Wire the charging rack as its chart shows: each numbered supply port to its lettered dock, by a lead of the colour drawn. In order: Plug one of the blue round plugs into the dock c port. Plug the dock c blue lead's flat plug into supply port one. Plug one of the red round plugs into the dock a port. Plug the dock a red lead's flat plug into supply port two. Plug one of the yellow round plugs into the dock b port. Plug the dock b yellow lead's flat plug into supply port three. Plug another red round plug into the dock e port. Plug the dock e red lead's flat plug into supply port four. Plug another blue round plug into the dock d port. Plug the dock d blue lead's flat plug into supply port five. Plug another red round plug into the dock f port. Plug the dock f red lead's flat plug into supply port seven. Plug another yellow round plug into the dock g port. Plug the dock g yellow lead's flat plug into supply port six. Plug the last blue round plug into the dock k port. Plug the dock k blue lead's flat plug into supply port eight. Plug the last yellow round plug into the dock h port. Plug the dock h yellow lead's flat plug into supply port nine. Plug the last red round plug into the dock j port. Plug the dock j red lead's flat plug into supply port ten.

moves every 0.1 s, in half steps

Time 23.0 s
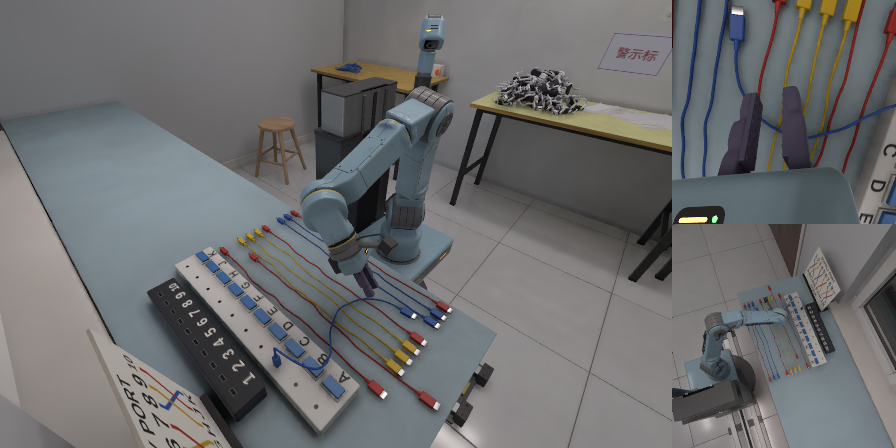C537 R527622353550578463462481409019e558554424

R528508520503520469500
R528510520503520469500
R528510520503520469500
R527516512503516475500
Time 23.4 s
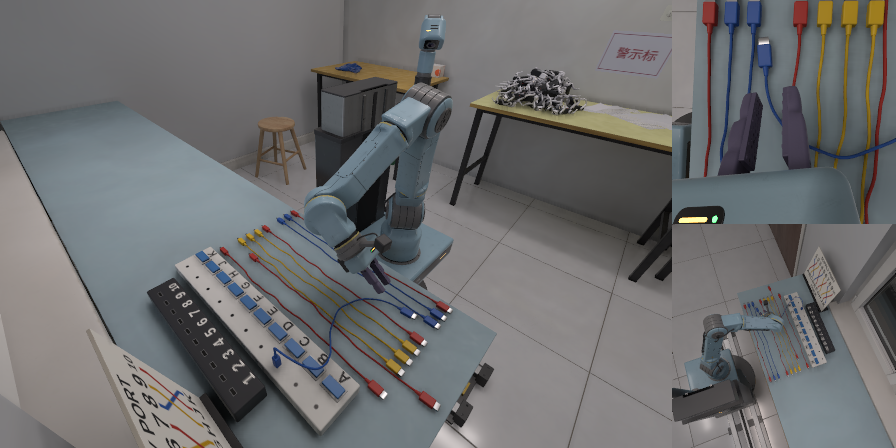C537 R534624357561565455445494416019e558553427

R524526504501512482500
R520534497501506490500
R513530496
R507522496
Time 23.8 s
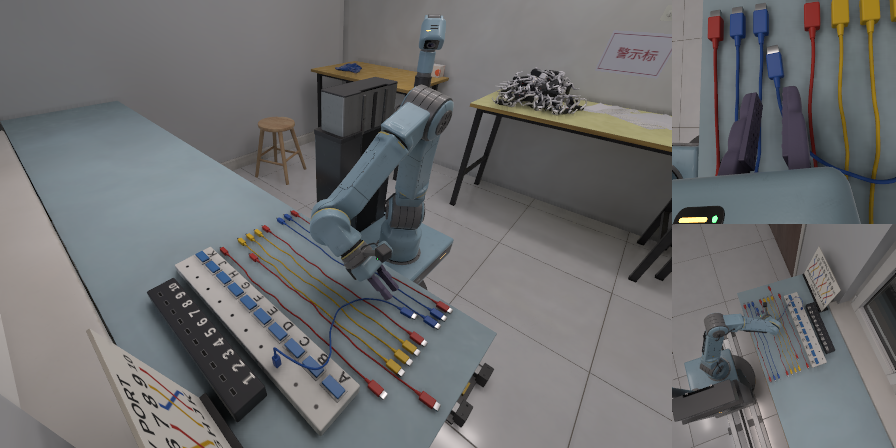C537 R538630357564560452441500420019e558554425

R503510497500500500500
hold
hold
R511504491
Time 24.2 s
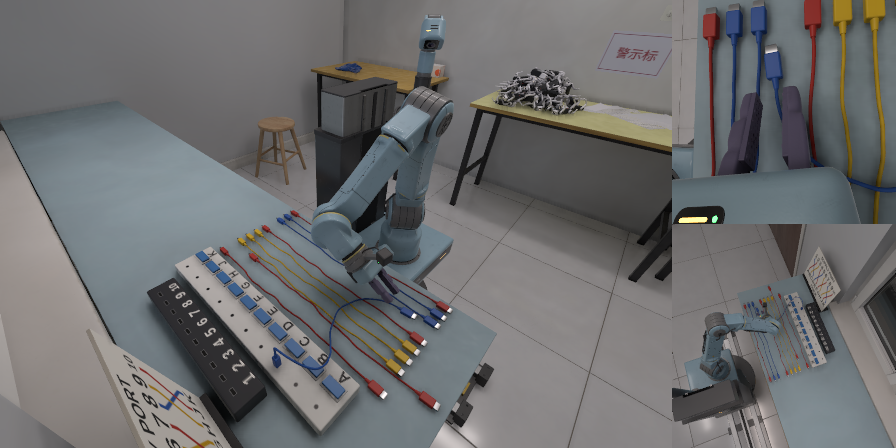C537 R538631357564560452441500420019e558555424

R524510484
R531516480
R528518480
R521520484
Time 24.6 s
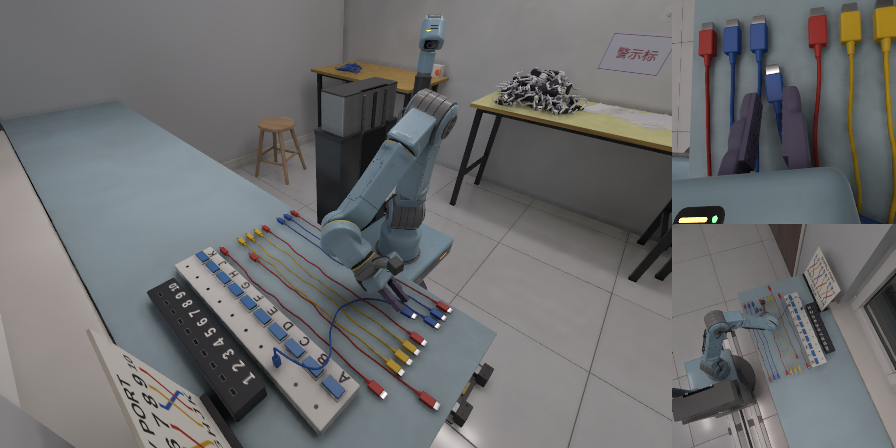C537 R544634353564560452441500420019e560556421

R513518493
R507516496
R504512496
R503510497
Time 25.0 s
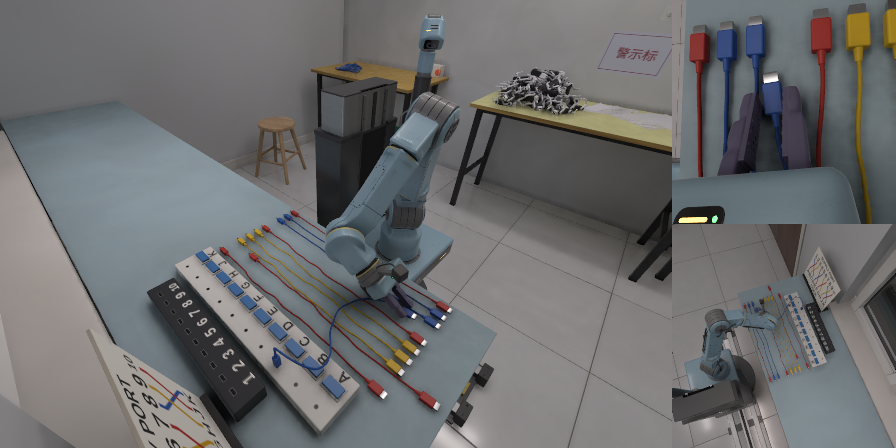C537 R546637352564560452441500420019e560556419

hold
hold
R503508497500500500481
hold
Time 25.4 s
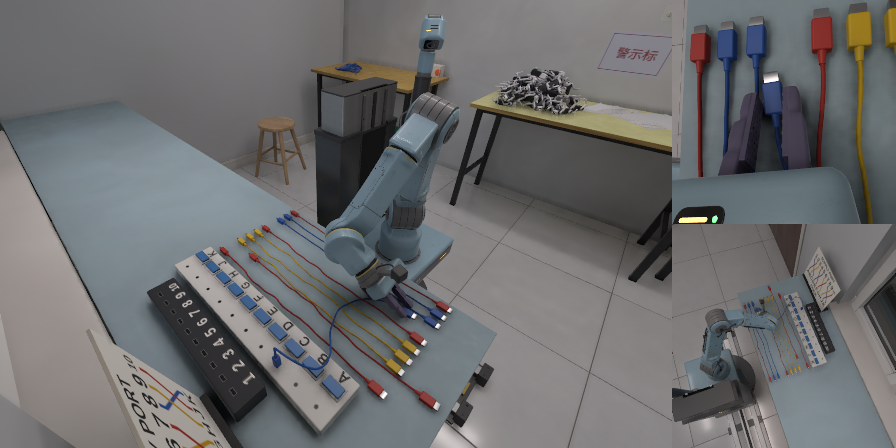C537 R546637352565559453441501419017e560557419

hold
hold
hold
hold
R501504496
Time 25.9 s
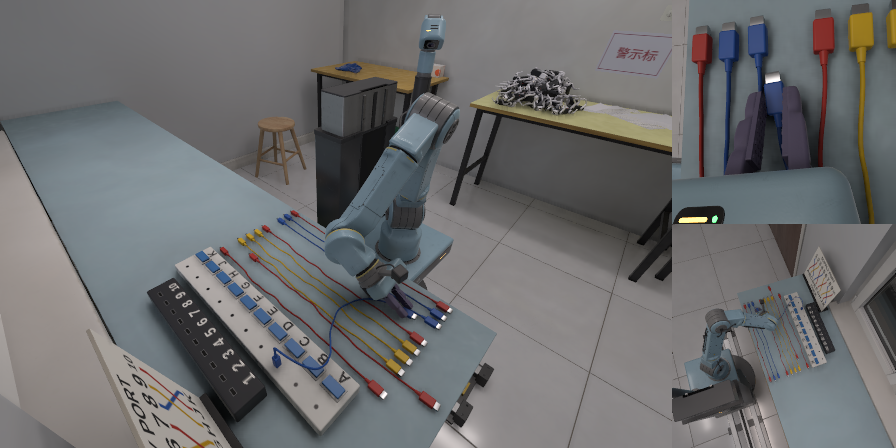C537 R546637352565559453441501419015e560557419

R501496496
R499486496499500504500
R494472494499498507500
R483464492499494513500
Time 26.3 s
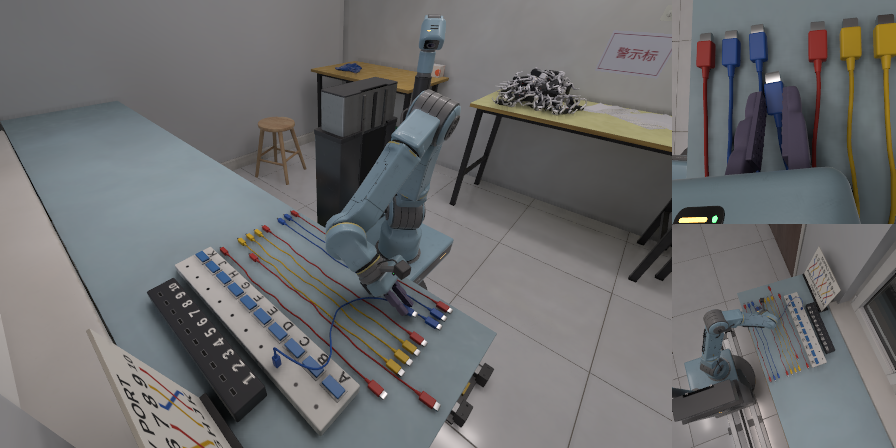C537 R545633351563562453442498419015e561556421

R470468485499488518500
R462472479497482525500
R456476476497480528500
R456476476497480531500
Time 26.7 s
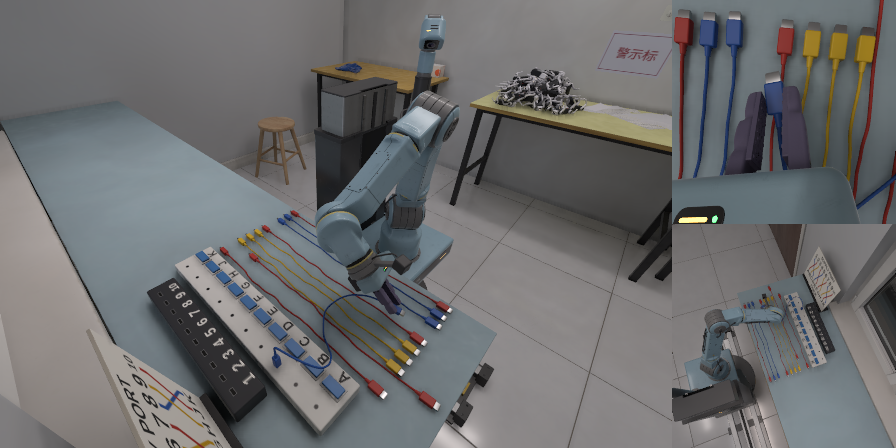C537 R537627346556573460455487412015e560556420

R453476476497480531500
R453474476497480531500
R453476474497480531500
R454476475497480531500
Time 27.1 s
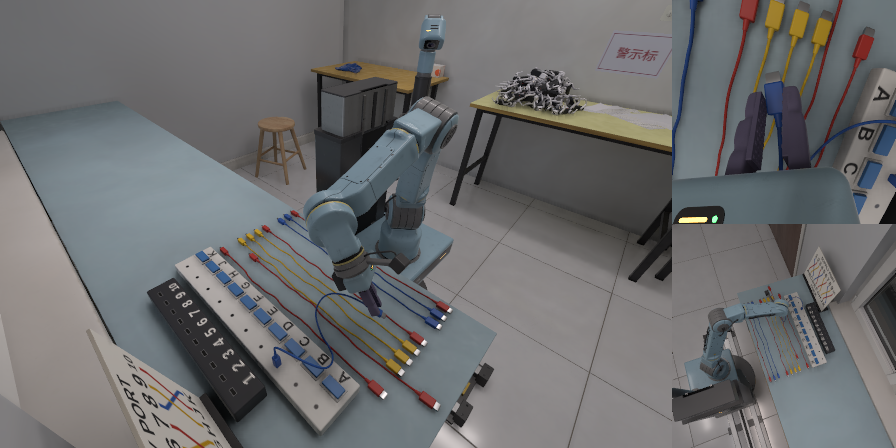C537 R526621341543584467474476406015e559558416

R452476475497480531500
R453476474496480530500
R453474474497480531500
R453480474497480531500
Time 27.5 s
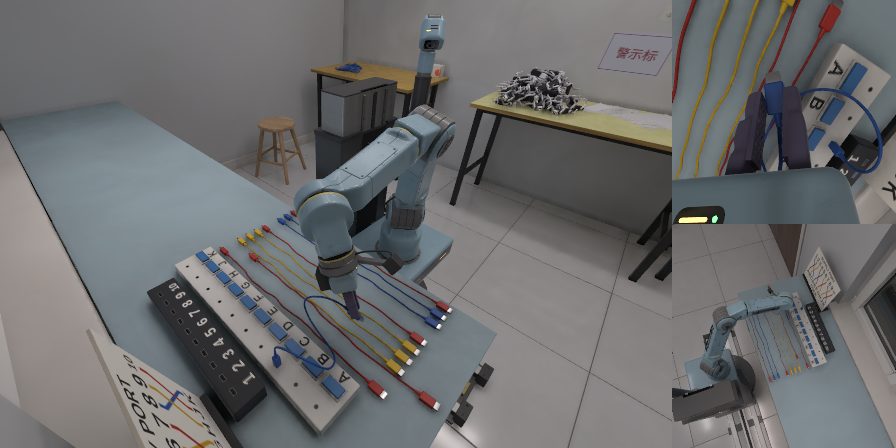C537 R516615335527592471495471404015e556561412

R449486472496478533500
R447494471497480531500
R446498469497480531500
R446502469496480530500
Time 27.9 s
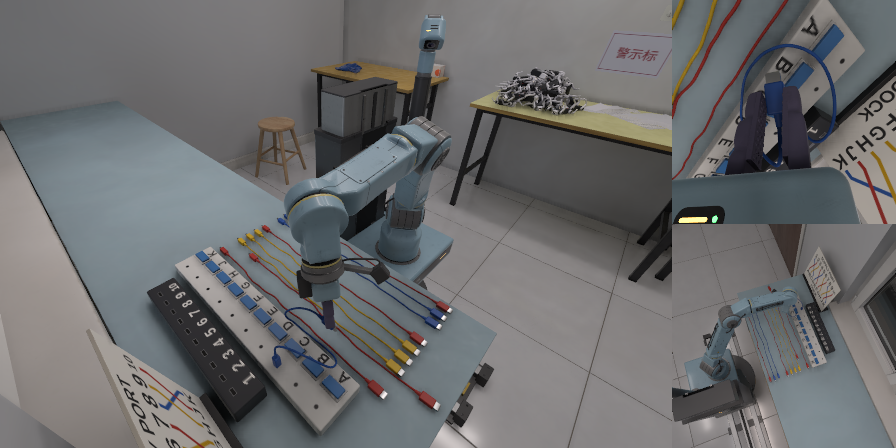C537 R504614329509595472518471406015e553566406

R446500469496480533500
R447500471496480533500
R445500471497480531500
R445500471497480531500
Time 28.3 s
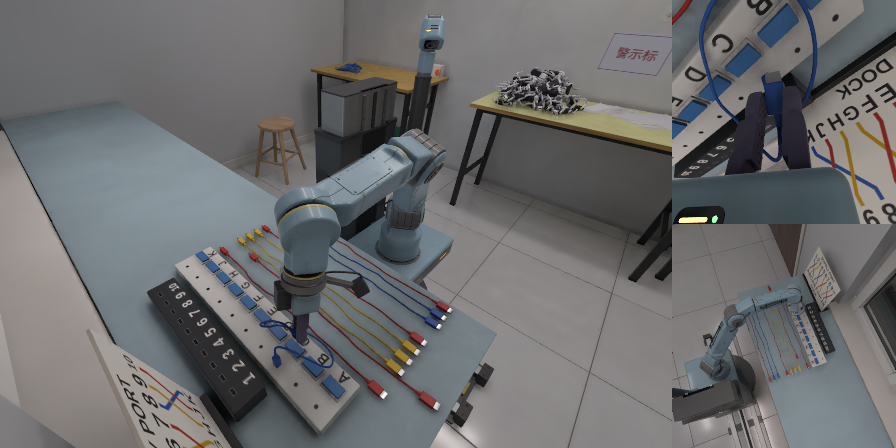C537 R492614322491595470539476411015e550570400

R447500468496480533500
R447498468495480531500
R446498469497480531500
R446498469497480531500
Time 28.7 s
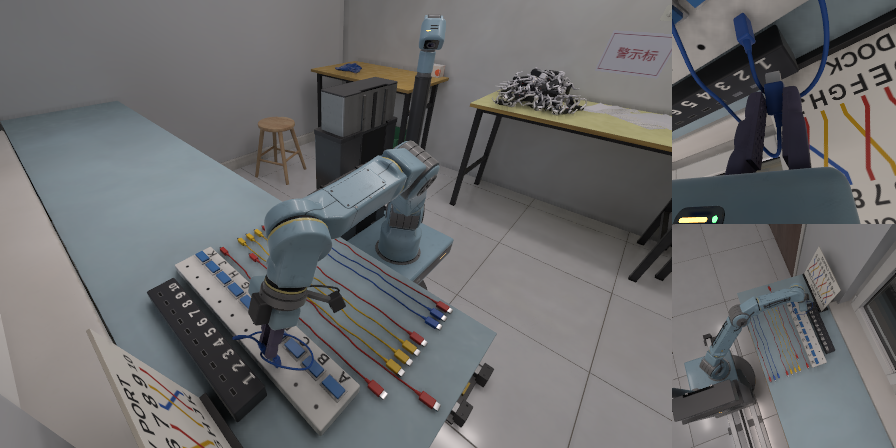C537 R480614316474590465557485419015e546575396

R447498468496480533500
R450500471496480530500
R456502474496482527500
R466514481497488520500
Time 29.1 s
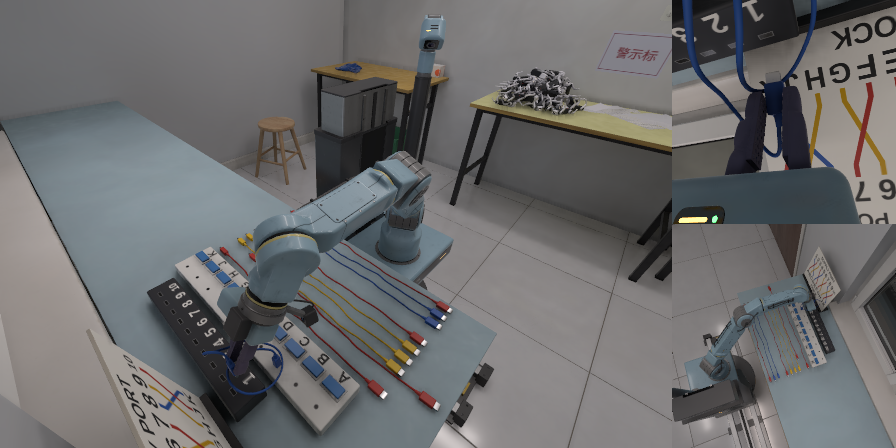C537 R470615310461582459570497429015e542579393

R483526489499492513500
R494530494
R499526499
R501516501
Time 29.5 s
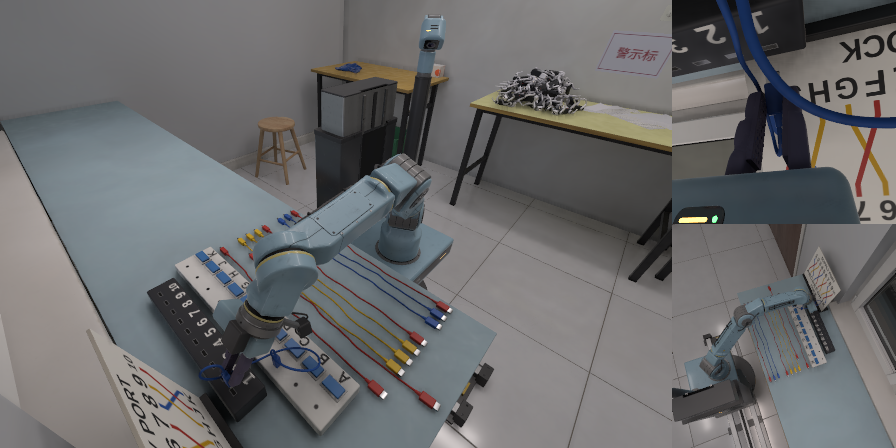C537 R468620309459581457572500430015e542580392

hold
R500500500
hold
hold
hold
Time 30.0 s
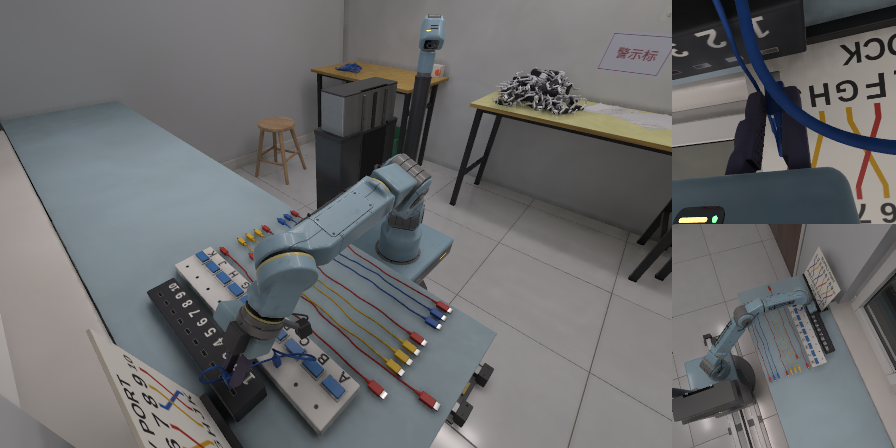C537 R468620309459581457572500430015e542580392

R500508500499500501500
R500518500
R500520500
R499518501501500501500
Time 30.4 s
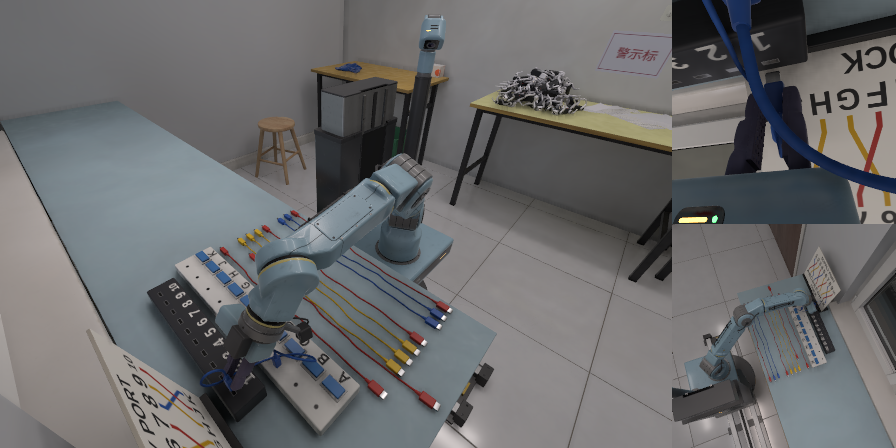C537 R468623308458580457572500430015e543580392

R499516501
R500514500
hold
hold
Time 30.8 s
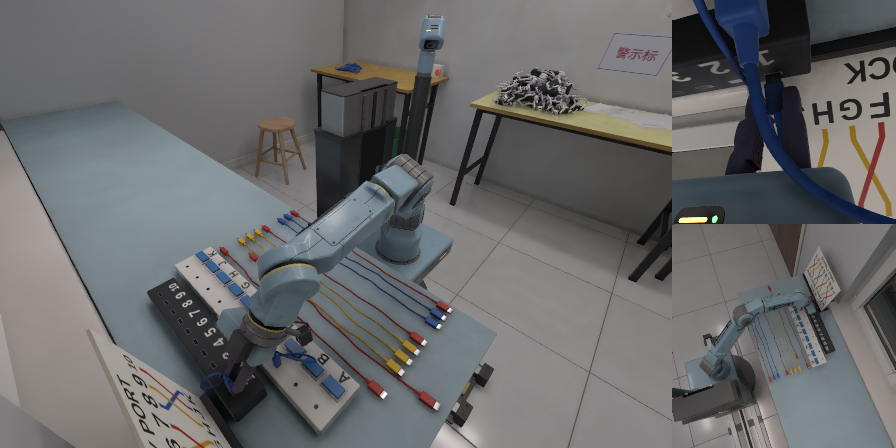C537 R468626309458580457572501430015e543580392

hold
R500510500
R500514500
hold
R500512500
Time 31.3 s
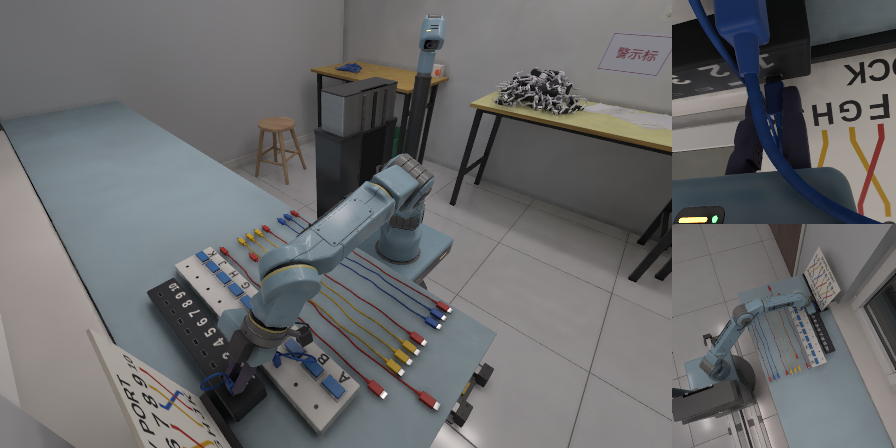C537 R468626309457579457572500430015e543580392

hold
hold
R500516500
R500522500
R500526500
